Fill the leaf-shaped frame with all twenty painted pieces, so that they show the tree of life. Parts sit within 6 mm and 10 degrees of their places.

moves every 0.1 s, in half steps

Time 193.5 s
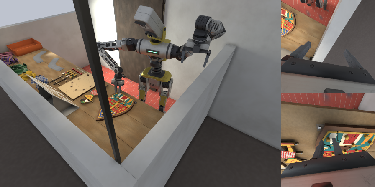C541 R444729517490595472594500466028e405644580 L573608437500600500591500459110e617579489

R483408505511500498500
R467408511522500494500
R457432514528500489540
R451468517529500488540
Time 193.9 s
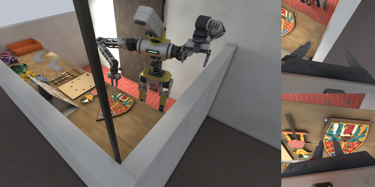C541 R438711519494599485594500466045e407637588 L573608437500600500591500459110e617579489

R457492514528500489540
R471500509520500493540
R486500505510500496530
R494500502
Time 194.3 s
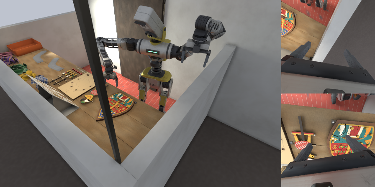C541 R431710521500600499594499466109e406637587 L573608437500600500591500459110e617579489

hold
hold
hold
hold
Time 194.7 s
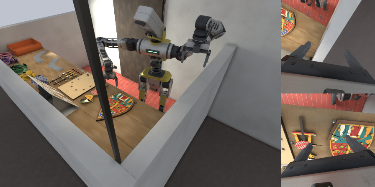C541 R431710521500600500594500466109e406637587 L573608437500600500591500459110e617579489

hold
hold
hold
hold
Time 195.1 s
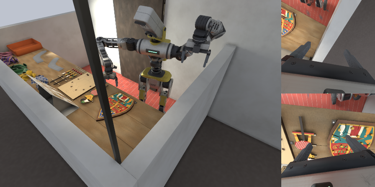C541 R431710521500600499594500466109e406637587 L573608437500600500591500459110e617579489

done
